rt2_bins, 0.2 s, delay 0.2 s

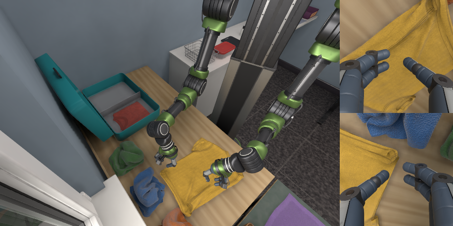R 577 -211 95, 13 -8 -99, -4 -100 8, 22, tips 0 -20 146, 12 19 146, -12 19 147. L 553 30 113, 14 -8 -99, 28 -95 12, 22, tips 0 20 146, 12 -19 146, -12 -19 147. Base. Camera 909 -42 942, -58 -27 -77, -46 89 3

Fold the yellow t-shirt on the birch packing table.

0 122 131 125 131 133 104 207 128 128 127 128 129 128 128 128 128 103 135 124 131 133 108 210 128 128 128 128 128 128 128 128 128 128 128 128
